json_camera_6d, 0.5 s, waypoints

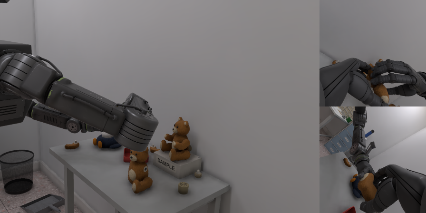R -173 76 1198, -9 75 66, -63 -56 55, 52, tips 13 7 105, 18 72 105, 4 71 105, -10 72 102, -23 74 92. L -175 77 1210, 67 15 -73, -74 11 -66, 80, tips 13 5 105, 18 -88 105, 2 -87 105, -10 -80 102, -23 -78 91. Base. Camera 562, 6 -97 -25
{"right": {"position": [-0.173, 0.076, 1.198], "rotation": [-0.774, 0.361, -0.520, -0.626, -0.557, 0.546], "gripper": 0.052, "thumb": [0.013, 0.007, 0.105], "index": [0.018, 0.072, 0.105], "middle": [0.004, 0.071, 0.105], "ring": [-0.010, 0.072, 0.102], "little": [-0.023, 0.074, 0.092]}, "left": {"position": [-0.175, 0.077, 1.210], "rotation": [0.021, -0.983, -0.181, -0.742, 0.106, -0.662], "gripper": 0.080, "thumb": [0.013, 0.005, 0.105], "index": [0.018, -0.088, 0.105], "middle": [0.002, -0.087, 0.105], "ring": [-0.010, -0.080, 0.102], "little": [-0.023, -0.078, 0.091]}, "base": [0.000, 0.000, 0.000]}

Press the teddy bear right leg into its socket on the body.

{"right": {"position": [-0.171, 0.065, 1.188], "rotation": [-0.774, 0.361, -0.519, -0.626, -0.557, 0.546], "gripper": 0.052, "thumb": [0.013, 0.007, 0.104], "index": [0.018, 0.072, 0.105], "middle": [0.004, 0.071, 0.105], "ring": [-0.010, 0.071, 0.102], "little": [-0.023, 0.073, 0.092]}, "left": {"position": [-0.175, 0.077, 1.210], "rotation": [0.021, -0.983, -0.181, -0.742, 0.106, -0.662], "gripper": 0.065, "thumb": [0.014, -0.040, 0.102], "index": [0.017, -0.058, 0.107], "middle": [0.003, -0.067, 0.104], "ring": [-0.010, -0.080, 0.102], "little": [-0.024, -0.080, 0.089]}, "base": [0.000, 0.000, 0.000]}
